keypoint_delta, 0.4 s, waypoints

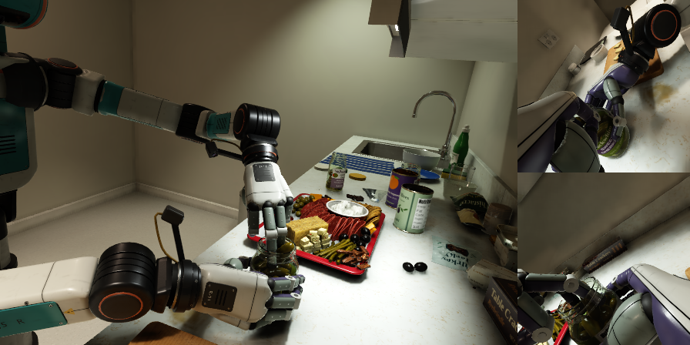R 52 291 438, 55 26 79, 82 0 -57, 70, tips 15 2 123, 21 87 122, 4 87 123, -13 87 119, -28 81 107. L 22 268 489, 9 99 -8, -16 9 98, 69, tips 15 10 122, 19 -31 74, 4 -117 120, -12 -89 120, -17 -29 64. Camera 1258, 3 28 96, 100 -9 0

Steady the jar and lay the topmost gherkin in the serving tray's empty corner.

R500500500512499491487499509t500505500i500493501m500497500r500498500l500500500 L498503495494501500510500503t500500500i500500500m500500500r500500500
